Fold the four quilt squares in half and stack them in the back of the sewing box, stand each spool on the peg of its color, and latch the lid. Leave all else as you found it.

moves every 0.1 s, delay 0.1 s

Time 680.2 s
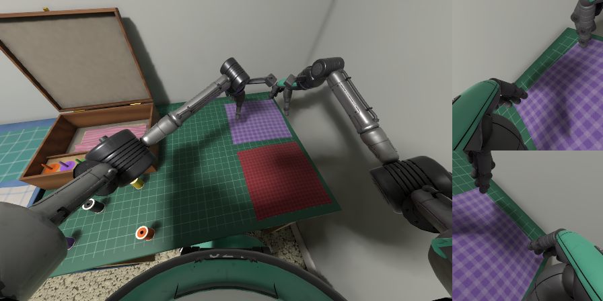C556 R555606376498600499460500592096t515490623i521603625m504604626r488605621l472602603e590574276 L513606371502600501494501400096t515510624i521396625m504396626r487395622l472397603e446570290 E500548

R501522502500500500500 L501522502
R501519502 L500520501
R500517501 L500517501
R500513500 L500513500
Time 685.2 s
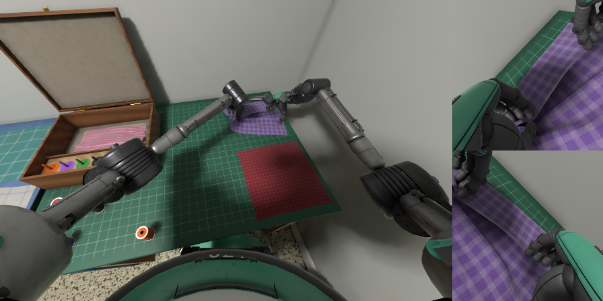C556 R555619377497600500460499592074t514499624i521589625m504589625r488589621l473590609e587577275 L514619372502600502495502400005t517454617i521440622m504429623r487428622l472426609e449574288 E500548

Rt501505501m499501500 Lt499505503i500502501r500507500l500507500
Lt499507504i500500501m500502501r500506500l500506500
Lt499508504i500498502r500504500l500505500
Rt500503500 Lt499507503m500501501r500504500l500504500
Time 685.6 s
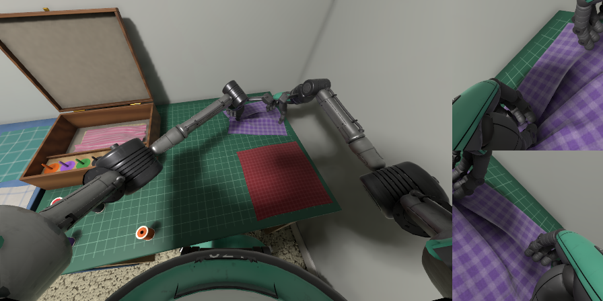C556 R555619377497600500460499592072t515502624i521589625m504589625r488589621l473590609e587577275 L514619372502600502495502400007t516459621i521441623m504432624r487436622l472434609e449574288 E500548

Rt500504500 Lt499506502i500498501r500503500l500503500
Lt499505502r500503500
Li500498501
Rt500503500 Lt500503501l500501500
Lr500501500
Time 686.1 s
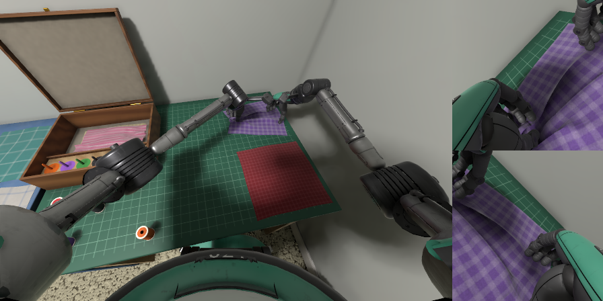C556 R555619377498600499460500592070t515505624i521589625m504589625r488589621l473590609e587577275 L514619373502600502495502400016t515467624i521439625m504433625r487441622l472438609e449574288 E500548

Rt500503500 Lm500502501l500501500
Rt500503500m500500501
Rt500503500 Lm500501500
Lm500501500r500501500l500501500
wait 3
L500497500
Rt500500501 L500492499t500502500i500499500r500498500l500498500
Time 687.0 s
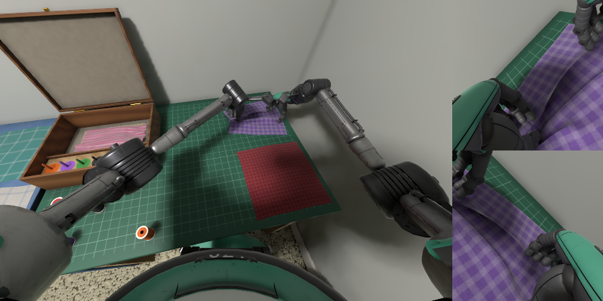C556 R555619377497600500460499592067t515506624i521589625m504589626r488589621l473590609e587577275 L514618372502600502495502400017t515468624i521439625m504434625r487442622l472439609e449574288 E500548

L500488500t500502500i500498500m500502500r500495500l500495500
L500488500t500502500i500497500r500494500l500494500
Rt500499500 L500493501
Rm500500499
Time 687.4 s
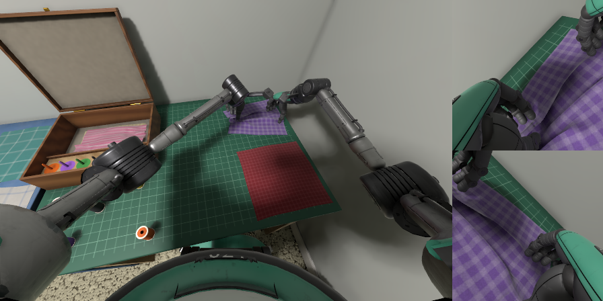C556 R555619377498600499460499592067t515506625i521589625m504589626r488589621l473590609e587577275 L514614372502600502495502400019t515470624i521436625m504435625r487436622l472434609e448573288 E500548

Rt500499499
Rt500498499
hold
Lt500505500i500496500m500496500r500495500l500496500
Rt499498500m500500501 Lt500511500i500490500m500490500r500490500l500490500
Lt500515500i500485500m500485500r500486500l500485500
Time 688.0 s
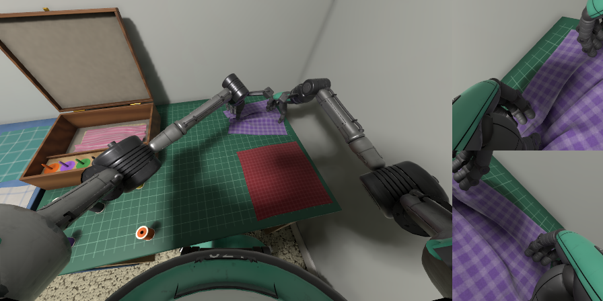C556 R555619377498600499460500592068t515506624i521589625m504589625r488589621l473590609e587577275 L514614372502600502495502400024t515473624i521433625m504433625r487433622l472431609e449573288 E500548

Lt500515500i500485500m500485500r500486500l501485500
Lr500490500
Rm500501500
hold
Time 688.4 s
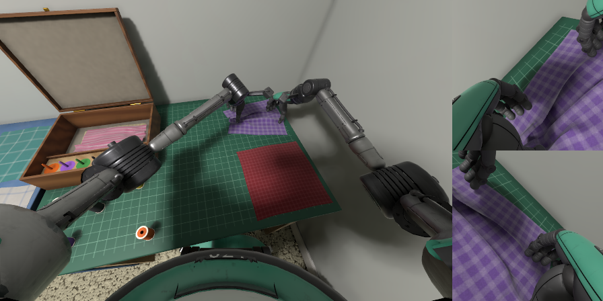C556 R555619377497600500460499592069t515504624i521589625m504588625r488589621l473590609e587577275 L514614372502600502495502400055t515488624i521418625m504418625r487418622l473415609e449573288 E500548

hold
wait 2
Rt501500500 L500501498
L500503496
L500504496
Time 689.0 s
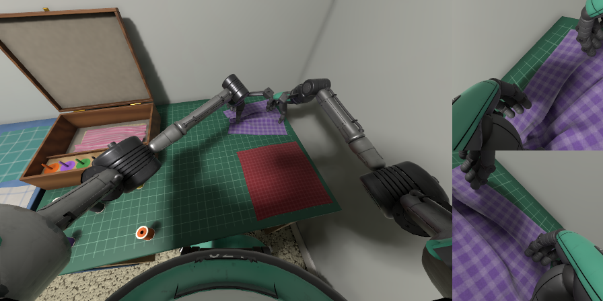C556 R555619377498600500460499592069t515505624i521589625m504589625r488589621l473590609e587577275 L514615372502600502495502400058t515490624i521417625m504416625r487416622l473414609e448573288 E500548

L500504496
Rm500501501 L499504496
L499504496
L500504496
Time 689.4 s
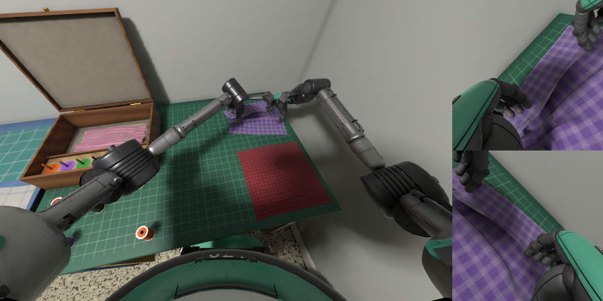C556 R555619377498600500460499592069t515505624i521589625m504589625r488589621l473590609e587577275 L514617370502600502495502400058t515490624i521417625m504416625r487416622l473414609e447575287 E500548

L500504496
hold
Rm500502500
hold
Rt499500500
hold
L500501500
L500502500
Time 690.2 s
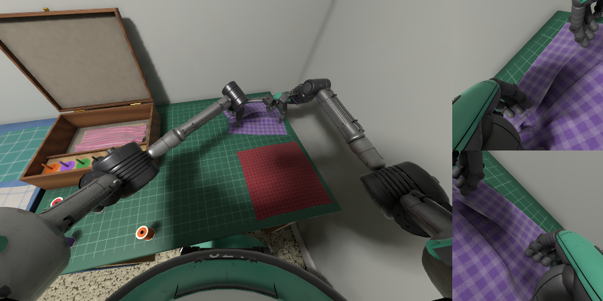C556 R555619377497600500460499592069t515505624i521589625m504589625r488589621l473590609e587577275 L514618369502600502495502400058t515490624i521417625m504416625r487416622l473414609e447576286 E500548

L500502500
L500502500
L500502500
L500502500
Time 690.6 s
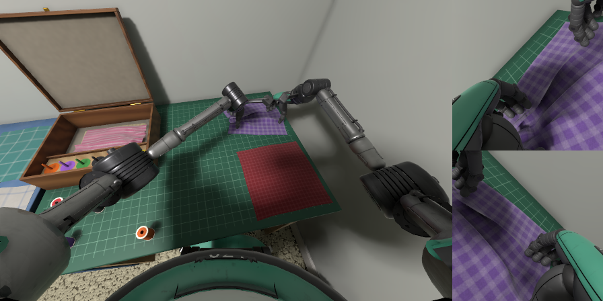C556 R555619377498600500460499592069t515505624i521589625m504589625r488589621l473590609e587577275 L514618369503600502495502400058t515490624i521417625m504416625r487416622l473414609e447576286 E500548

L500502500
L500502500
L500503500
hold
Lt500500501
hold
Rt500500501
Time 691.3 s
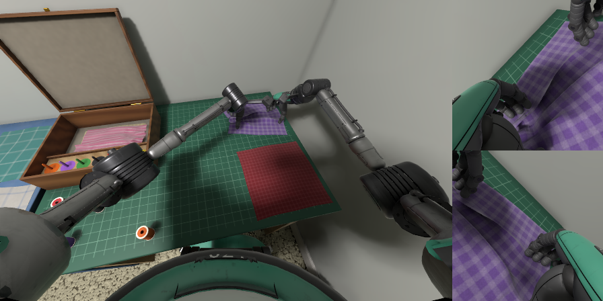C556 R555619377498600500460499592069t515505624i521589625m504589625r488589621l473590609e587577275 L514619369503600502495502400058t515490624i521417625m504417625r487416622l473414609e447576286 E500548

Lt501500500
Lt501500500
L499503500501500500500
hold
Rt500499499 Lt501500500
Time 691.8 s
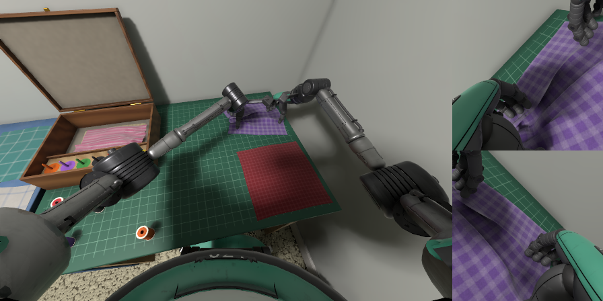C556 R555619377498600499460500592069t515505625i521589625m504590625r488589621l473590609e587577275 L514619369503600502494502400058t515490624i521417625m504416625r487416622l473414609e447576286 E500548

L500503500t501503500i500497500m500497500r500497500l500497500
Rm501500500 L500503499t501510500i500492500m500492500r500492500l500496499
L500503497t501518499i500487500m500487500r500487500l500492497
L500503496t502525497i500487501m500484500r500487500l500488495
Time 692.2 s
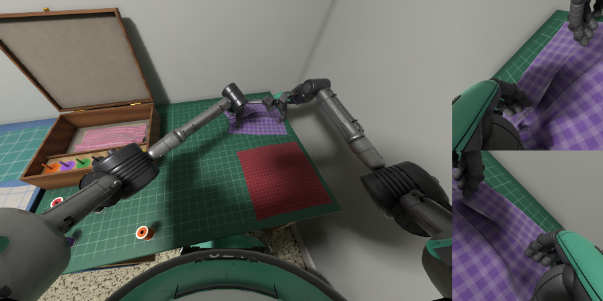C556 R555619377498600500460499592069t515505624i521589625m504589625r488589621l473590609e587577275 L514619369503600502495502400070t515494625i521408625m504409625r487408622l473411609e446576286 E500548

Rt499499500 L499503495t502528494i500486499m500485500r500488500l500488495
Rm500499500 L499502495t501520494m500488500r500492500
Rm500499500 L499502497t499503499m500489499r500494500l499494497
L500502498t499494503m500492499
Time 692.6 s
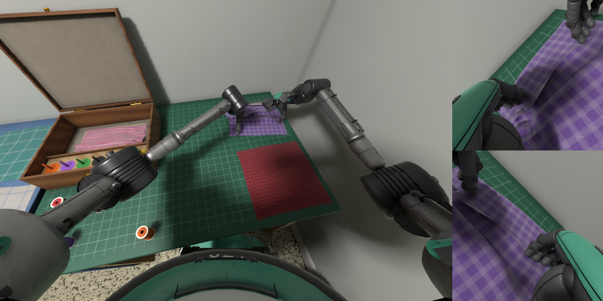C556 R555619377498600500460499592070t515505624i521589625m504590625r488589621l473590609e587577275 L514619367503600503495503400096t517521619i521395625m504396626r487396622l473399604e445577285 E500548

Rm500499500 L500501497t499492503m500494499l499497498
L500501497
L500501497m500498500
L500502497m501500500
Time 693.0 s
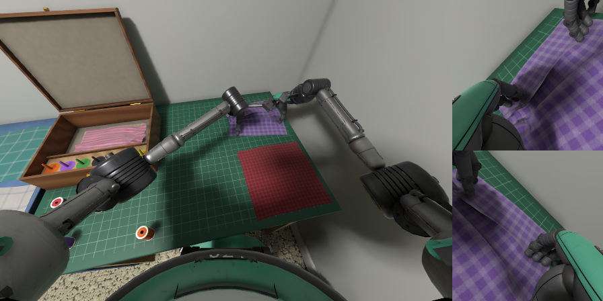C556 R555619377498600500460499592070t515504624i521589625m504589625r488589621l473590609e587577275 L514619365503600502495503400096t515513622i521395624m504389625r487394622l473399604e445578285 E500548

Rt499500500 L500502497t500499501m500502501
L499502496m500503501
Rt500501500m499499500 L499502495m500504501
L500503495m500503500
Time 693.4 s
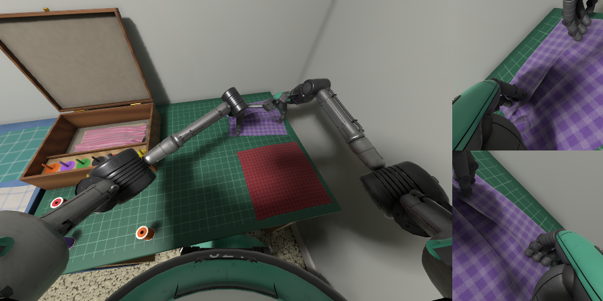C556 R555619377498600500460499592070t515504624i521589625m504589625r488589621l473590609e587577275 L514619364503600502495502400096t516508624i521395624m504391625r487394622l473399604e444579284 E500548

L500503496t499505498
L500503497m500502500
Lt499507497
Rm500499501 Lt499506498
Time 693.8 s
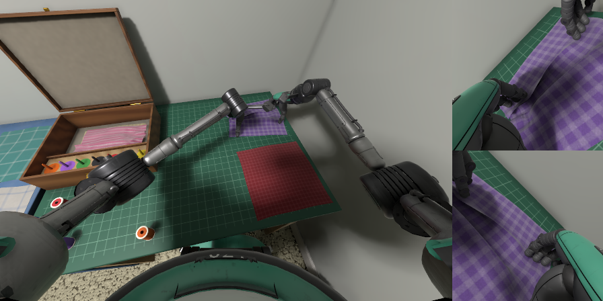C556 R555619377498600499460499592070t515504624i521589625m503589625r488589621l473590609e587577275 L514619363503600502495502400096t515511623i521395624m504392625r487394622l473399604e443579284 E500548

hold
Lt500501500m500503501
Lt501498501m500504501
Rm501499500 Lt501497501
Lm499505501
Lt500498501
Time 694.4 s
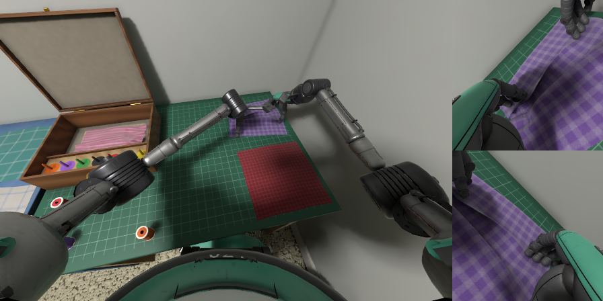C556 R555619377497600500460499592069t515505624i521589625m504589625r488589621l473590609e587577275 L514619363503600503495503400096t515513622i521395624m504392625r487394622l473399604e443579284 E500548

hold
Lt500498501m500506501
Rm500498500
R500501500498500499500 L500501500498500501500
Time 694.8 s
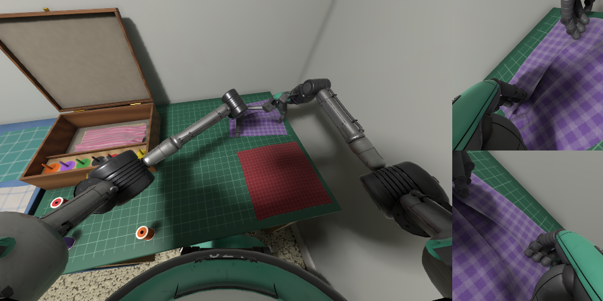C556 R555619377497600500460499592069t515505624i521589625m504589625r488589621l473590609e587577275 L514619363503600503495503400096t515513623i521395624m504393625r487394622l473398604e443579284 E500548

R500500501495500498500 L500500500495500501500
R500500501495500498500 L500500500494500500500
Lt500501500
R500502499 Lm499506501
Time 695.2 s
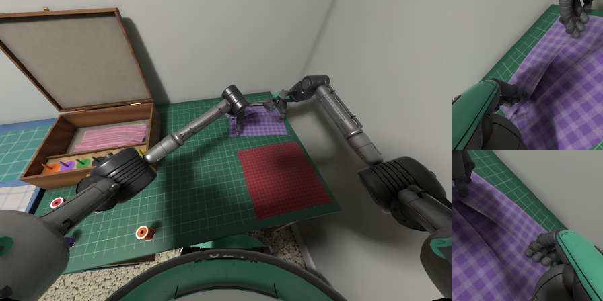C556 R555619378499600495460504592069t515505624i521589625m504589625r488589621l473590609e586576277 L514619363502600498494498400096t515512623i521395624m504393625r487394622l473398604e445578285 E500548

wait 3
Rm499498500
Lm500507502
hold
hold
L500503501
R500502501m500498501 L499503505
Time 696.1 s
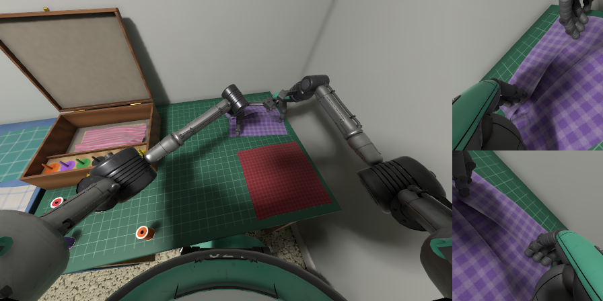C556 R555619378500600495460504592069t515505624i521589625m504589625r488589621l473590609e586576277 L514618363502600498494498400096t515513623i521395624m504394626r487394622l473398604e445578285 E500548

R500502502 L499503508m501506501
R500502502 L499503509
R500502502 L498503509
R500502503 L498503510m500496500
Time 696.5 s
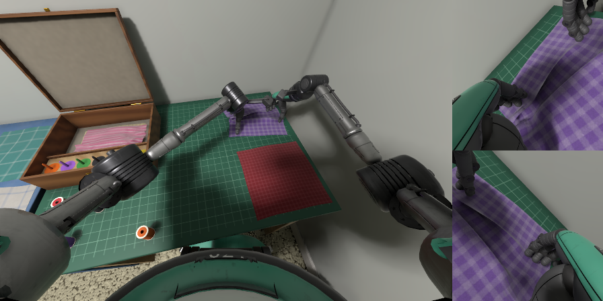C556 R555619378500600495460504592068t515505624i521589625m504587625r488589621l473590609e585575278 L513618367502600498494498400096t515513623i521395624m505403626r487394622l473398604e446577286 E500548

R500502503 L498503511m499492500
R500502503m500502500 L498502511m499489499
R500503503 L499502510m498486499
R500502503m500504500 L499502510m498486499
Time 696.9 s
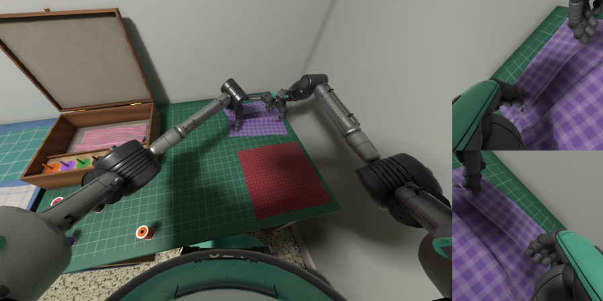C556 R555619379500600495460504592067t515505624i521589625m504585625r488589621l473590609e585575279 L513618371502600497494498400096t515513623i521395624m504399626r487394622l473398604e449574288 E500548

R500502503m499506501 L499502511m499489499
R500502503m499507501 L498502511m500492498
R500501504m499507501 L498502511
Rm499508501 L499501510
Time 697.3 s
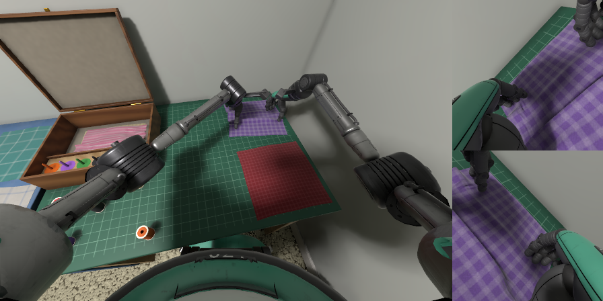C556 R555619380500600495460504592067t515505624i521589625m504586625r488589621l473590609e584574280 L512619375502600497495497400096t515513623i521395624m504389624r487394622l473398603e451572289 E500548

R499502503m499508501 L500501510m500499500
R499502503 L499501510
R499502503m500508501 L499502509m500500501
R499502503 L499502510m500501500
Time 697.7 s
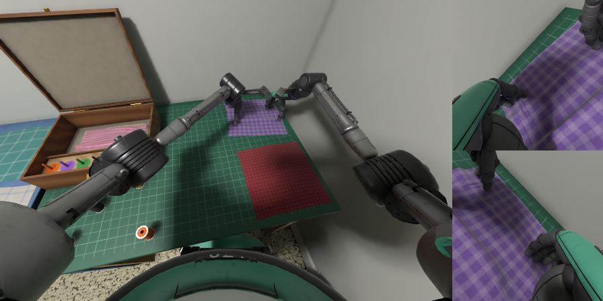C556 R555619381500600495460504592068t515505624i521589625m504587625r488589621l473590609e583574281 L512618379502600497494497400096t515513623i521395624m504391625r487394622l472398603e454569290 E500548

R499502503m500508501 L499502508
L499503505t500499501m500499500
hold
hold
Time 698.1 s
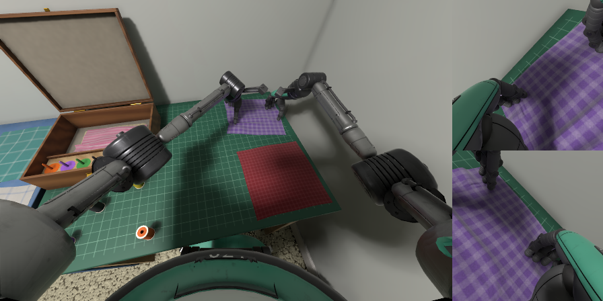C556 R554619381500600495460504592069t515505624i521589625m504589626r488589621l473590609e583574281 L512618381502600498494498400096t515513623i521395624m504395625r487394622l472398603e456567291 E500548

Rm500507500
R500500501 L499500501m500496500
R500494501 L499494501e495495503
R500490501 L500491501e494493505
R500492501m500497500 L500493500m500501500e496495503
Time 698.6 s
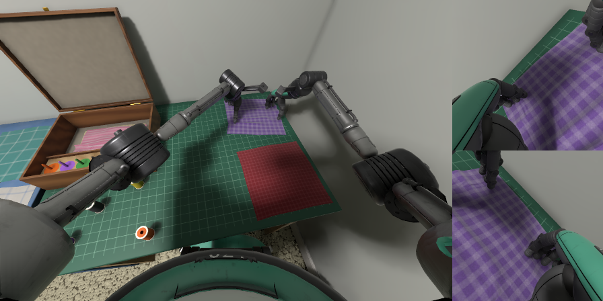C556 R554617381500600495460505592072t515505624i521589625m504595626r488589621l473590609e583573280 L512616381502600497495497400096t515512623i521395624m504391625r487394622l472398603e454566291 E500548

Rm500494500 L500497498m500502500
L500498499m500502500
Rm500497500
Rt500505500i500496500m500497500r500495500l500496500 Lt500496501i500504501m500505500r500504500l500504502
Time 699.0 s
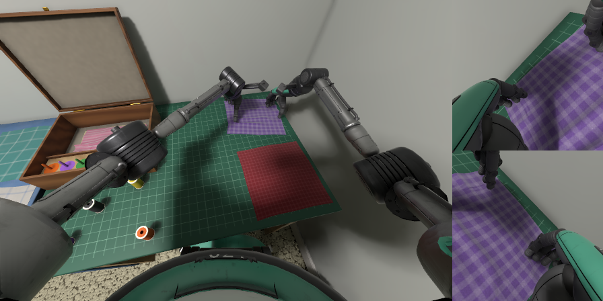C556 R554616381500600495460505592069t515505624i521589625m504590626r488589621l473590609e583573281 L512616381502600497495497400096t515512623i521395624m504393625r487394622l472397603e454565292 E500548

Rt500511500i500490500m500492500r500490500l500491500 Lt500490501i500510501m500511500r500510500l500509504
R499499499t500502500i500498500m500496500r500495500l500496500 L500499499t500488501i500512501m500512500r500511500l500511505e497497501
R499499498499501500500t501512499i500494500m500496499r500496500l499497499 L501499497500501499500t500487500i500511500m500512500r500510499l500511503e495497503
Rt500502500i500497500m500497500r500497500l499502499 L501499497499502499500t500488500i500511500m500512500r500511500l500511501e495498501
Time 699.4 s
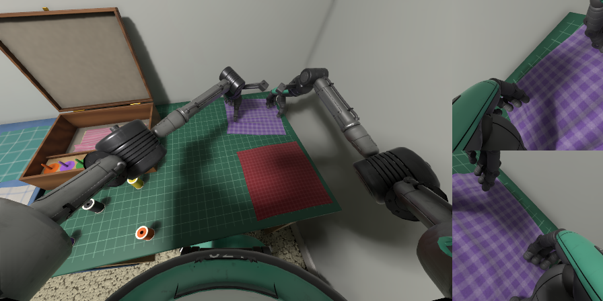C556 R554616381500600494461505592056t515512624i521583626m504584625r488582621l473583610e583573281 L512615380502600497494497400077t515499624i521408626m504406625r487406622l473411609e452565292 E500548

R500500499500502500500t500503500i500495500m500495500l500497500 L501500497t500488500i500511500m500512500r500511500l500504500e497500500
R500499499m500495500 L501500497499501500500t500489500i500511500m500512500r500512500l499503500
R500499498500501500500t500513498i500493499m500497499 L501500496499502499500t500492500i500502500m500501500r500506500l500499500
R500499498499501500500t499500500i500499500m500499500 L500499496t500501500i500501500m500501500r500501500
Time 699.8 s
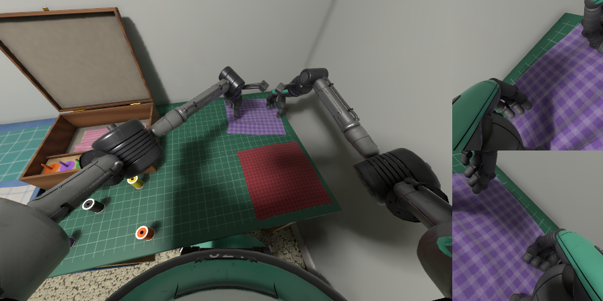C556 R554616380499600494463505593044t515518624i521577625m504578625r488579622l473580609e584573280 L512615379503600495491495400051t515486624i521420626m504419625r487419622l472417609e451565292 E500548

R500499498499502500500t500498500 L500499497500502500500t500499500i500502500m500503500r500503500l500502500
R499499498 L501499497500502500500t500488498i500509499m500506499r500503500
R499500498500501500500 L501499497499502499500t500499500i500501500m500501500r500501500l500500499
R500500498499502500500 L501499497t500501500i500499500m500501500r500501500l500501500
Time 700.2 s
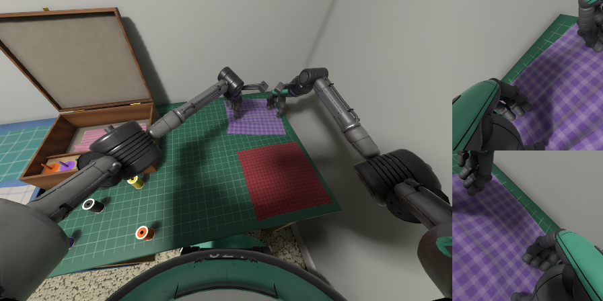C556 R554616380499600493465506593046t515517624i521577625m504578625r488579622l473580609e584574280 L513615377504600495489495401041t515479624i521425625m504422625r487421622l472419609e450566292 E500548

L501499497i500498500
R499499499500501500500 L500500497499501500500m500501500
R499499499 L500500498
hold
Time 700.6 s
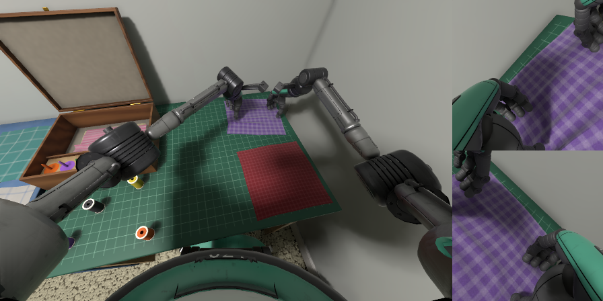C556 R554616379499600493467507594046t515516624i521577626m504578625r488579622l473580609e584574280 L513615376504600493487494401047t515484624i521423625m504422625r487422622l472420609e449566292 E500548

hold
R500501500 L500501499
R500503500 L500503499
R500506499 L500506500
R500507499 L500507500
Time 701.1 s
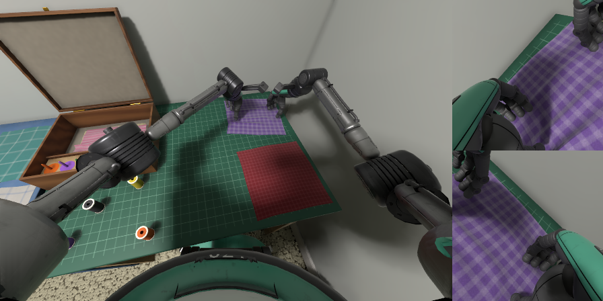C556 R554616379499600493466507594046t515516624i521577626m504578625r488579622l473580609e584574280 L513616376504600493487494401047t515484624i521423625m504422625r487422622l472420609e449566292 E500548

R500506500 L500506499
R500503500 L500504499
R500502499
R500502499 L500502500
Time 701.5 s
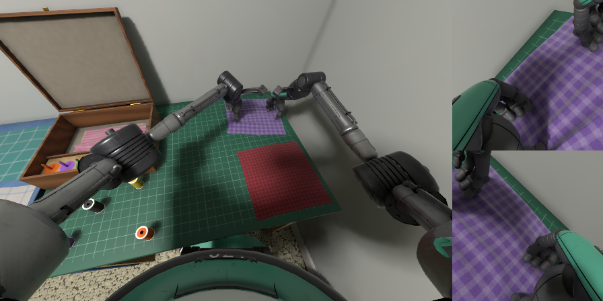C556 R554619379499600493466507594046t515516624i521577626m504578625r488579622l473580609e584575279 L513618376504600494487494401047t515484624i521423625m504422625r487422622l472420609e450567291 E500548

Rm500499500
R500502500
hold
Lm500499501
hold
Rm501499501
Ri500501500
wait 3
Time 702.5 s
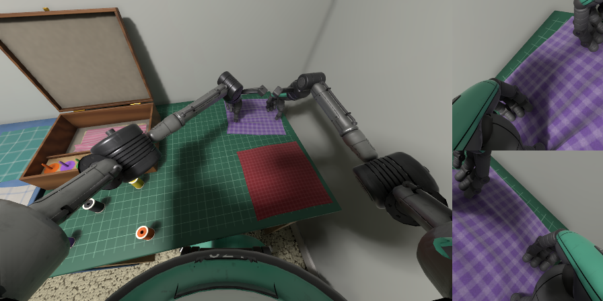C556 R554619379499600493467506594046t515516624i521578625m504578625r488579622l473580609e584575279 L513618376504600494487494401046t515484624i521423625m504423625r487422622l472420609e450567292 E500548

R500502498 L500502498
R500502495 L500502495
R501502492m500499500 L501501492m500499501
R501502490 L501502491
R501502490 L501502491m500503500
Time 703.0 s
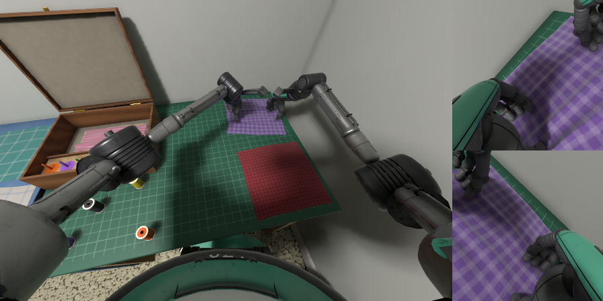C556 R554619377499600494467506594047t515516624i521578625m504579626r488579622l473580609e586576277 L513618374504600494487495401048t515484624i521423625m504419626r487422622l472420609e448569291 E500548

R501502491 L501502490
R501502491m500497499 L501502490m500505500
R501502491 L501501491m501506500
R501502491m500497499 L501501491
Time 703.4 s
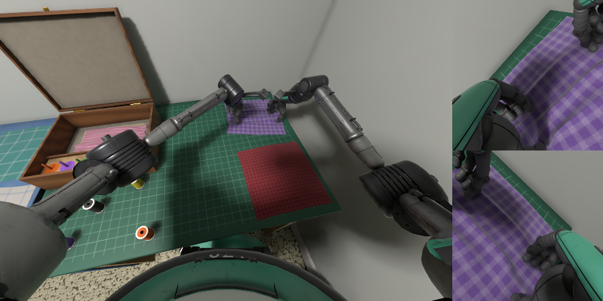C556 R554619374499600494467506594047t515516624i521578625m504579625r488579622l473580609e587577275 L514618371504600494487495401048t515484624i521423625m504419626r487422622l472420609e446570290 E500548

R501501491m500497500 L501502491m500505499
R501501490i500498500 L500501491
R501501491 L500501491
R501501492m500499500 L500501493m500501500
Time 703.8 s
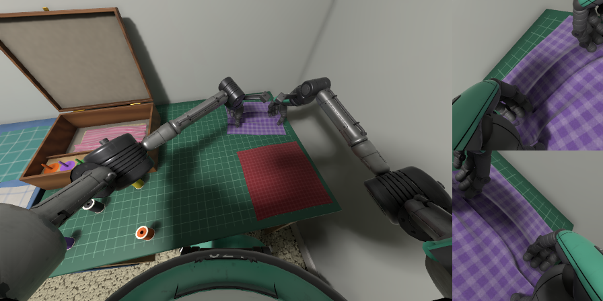C556 R555619370499600493466506594046t515516624i521579626m504577625r488579622l473580609e590579271 L514618367504600494487494401046t515484624i521422625m504424625r487422622l472420609e444572289 E500548

Lm500499500
Ri500498499
Lm500499500
Ri500499500m500499500
Ri500501500 Lm501498500
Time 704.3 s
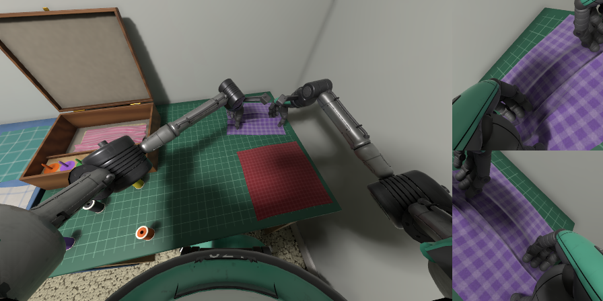C556 R555619369499600493466506594045t515516624i521577625m504577625r488579622l473580609e591579271 L514618366504600494487494401046t515484624i521422625m504424625r487422622l472420609e443573288 E500548

R500500500t500495501i500505501m500504501r500503500l500504500 L500499499500501500500t500502500i500499500m501496500r500498500l500498500
R500498500m500505500 L500497499m500495500
R500495500m500506500 L500494501m500497500
R500492501t500499500 L500492502i500499500
R500492502m500501500 L500492502501500500500m500501500
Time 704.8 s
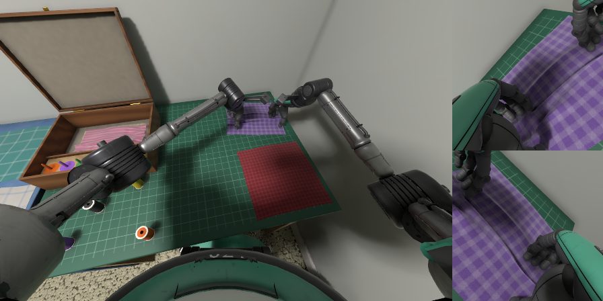C556 R555618369499600493466507594055t515511625i521581626m504582625r488582622l472584609e591578271 L514617366504600494487494401051t515486624i521421625m504419625r487420622l472418609e443572289 E500548

R499494503501501501500m500499500 L500494503
R499497505 L499497506501500500500
R499499507501500500500 L500499510502500500500
R499500510501500500500 L500500512
